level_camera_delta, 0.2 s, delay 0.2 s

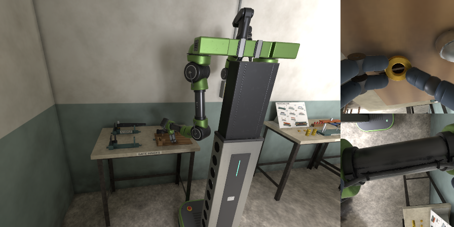R 554 39 1244, 0 100 0, -18 0 98, 126, tips 0 -75 146, 12 74 147, -12 74 147. L 74 726 1256, 37 93 6, 8 -10 99, 17, tips 0 18 128, 12 -17 130, -12 -16 130. Base. Camera 1584, 2 35 94, 100 -5 0

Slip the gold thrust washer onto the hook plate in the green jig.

R500500500 L500470500500500500497t500498499i500502500m500503499 B500500500
